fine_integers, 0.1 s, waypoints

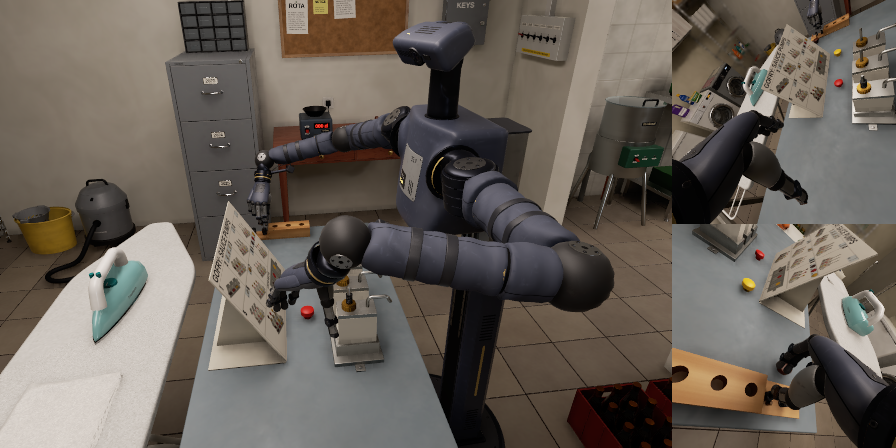R 499 -484 81, 0 1 -100, 30 95 1, 25, tips 15 27 125, 24 67 126, 6 66 126, -10 40 66, -21 39 60. L 419 380 313, 0 0 -100, -57 82 0, 96, tips 15 12 123, 21 -106 124, 4 -106 125, -13 -107 122, -28 -104 102. Base. Camera 465 991 807, -14 -88 -46, -99 16 -2
49941,-48382,8070,4780,31032,165,2479,1485,2673,12475,2362,6681,12584,640,6623,12569,-966,4008,6596,-2136,3862,5964,41935,37999,31251,9423,-29963,15,9600,1507,1202,12308,2107,-10568,12423,400,-10621,12530,-1251,-10690,12154,-2811,-10438,10221,0,0,0

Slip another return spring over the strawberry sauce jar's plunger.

50605,-50465,6221,4643,31044,-27,2451,1472,2684,12474,2409,6676,12583,638,6664,12565,-972,4104,6581,-2115,3858,5970,41892,38082,31207,9419,-29957,14,9600,1507,1202,12308,2107,-10567,12423,400,-10621,12530,-1251,-10690,12154,-2812,-10438,10221,-8,0,4
